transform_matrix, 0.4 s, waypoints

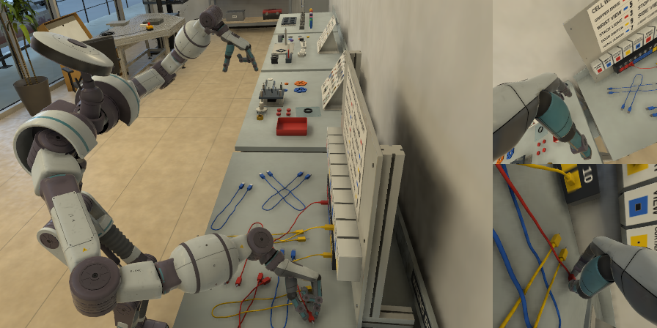R 854 -408 873, 22 -61 -76, 96 28 6, 0, tips 21 43 152, 25 72 155, 9 55 79. L 539 549 1310, 0 0 -100, -100 0 0, 85, tips 21 14 152, 22 -129 153, 8 -54 93. Base. Camera 837 -1181 1830, -15 85 -50, 99 14 -6
right matrix: -0.175 0.959 0.224 0.854 0.741 0.278 -0.612 -0.408 -0.649 0.059 -0.759 0.873; gripper: 0.000; thumb: 0.021 0.043 0.152; index: 0.025 0.072 0.155; middle: 0.009 0.055 0.079
left matrix: 0.000 -1.000 0.003 0.539 -1.000 0.000 -0.002 0.549 0.002 -0.003 -1.000 1.310; gripper: 0.085; thumb: 0.021 0.014 0.152; index: 0.022 -0.129 0.153; middle: 0.008 -0.054 0.093
base: 0.000 0.000 0.000

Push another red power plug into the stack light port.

right matrix: -0.307 0.894 0.328 0.822 0.702 0.445 -0.556 -0.320 -0.643 0.060 -0.764 0.977; thumb: 0.025 0.063 0.145; index: 0.028 0.052 0.147
